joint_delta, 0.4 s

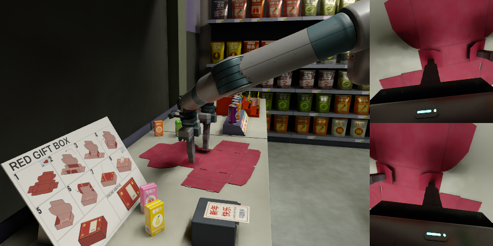R joints 68 17 -98 62 -97 62 -133, 688 -81 25, 0 14 -99, 0 -99 -14, 0. L joints 68 19 -97 63 83 -62 46, 688 98 25, 0 -15 -99, 0 -99 15, 0. Torso joints 881. Base. Camera 258 1133 499, 39 -88 -27, -91 -40 -1

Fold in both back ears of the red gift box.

R551580461627461560569500 L556579450625466446569500 T501 B500500500
